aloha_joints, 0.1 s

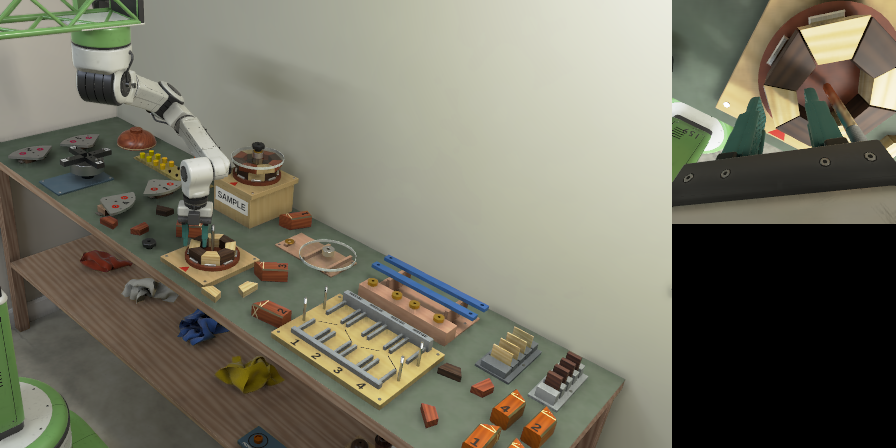R joints -36 69 126 126 -51 -77 30, 520 -124 69, 0 0 -100, 75 -67 0, 44. Torso joints 606. Base. Camera -528 -1588 1126, 66 58 -48, 70 -71 10
[-0.635, 1.197, 2.203, 2.203, -0.884, -1.345, 0.525, 0.47, 0.606, 0.000, 0.000, 0.000]

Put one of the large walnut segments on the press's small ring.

[-0.730, 1.247, 2.180, 2.272, -0.923, -1.365, 0.468, 0.47, 0.606, 0.000, 0.000, 0.000]
